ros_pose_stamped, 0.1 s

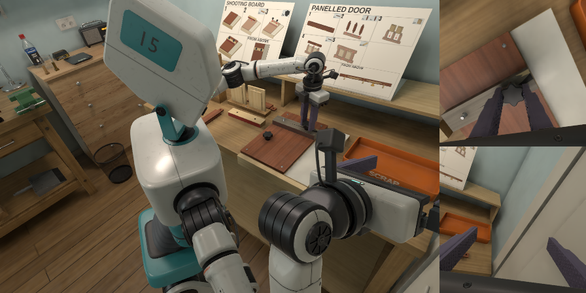R 374 -405 1238, 95 13 -29, 22 -92 33, 128. L 577 107 936, 0 0 -100, 9 -100 0, 35. Base. Camera 31 -559 1562, 19 74 -65, 93 -35 -13
right_pose: {position: {x: 0.3743, y: -0.4048, z: 1.2382}, orientation: {x: 0.780, y: 0.191, z: 0.592, w: 0.065}}
right_gripper: {position: 0.1280}
left_pose: {position: {x: 0.5766, y: 0.1066, z: 0.9358}, orientation: {x: -0.999, y: -0.044, z: 0.000, w: 0.001}}
left_gripper: {position: 0.0351}
base: {forward: 0.0000, left: 0.0000, turn_left: 0.000}

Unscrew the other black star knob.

right_pose: {position: {x: 0.3745, y: -0.4049, z: 1.2381}, orientation: {x: 0.780, y: 0.191, z: 0.592, w: 0.064}}
left_pose: {position: {x: 0.5776, y: 0.1066, z: 0.9357}, orientation: {x: -0.959, y: -0.284, z: -0.004, w: 0.000}}
left_gripper: {position: 0.0263}
base: {forward: -0.0001, left: 0.0000, turn_left: 0.000}
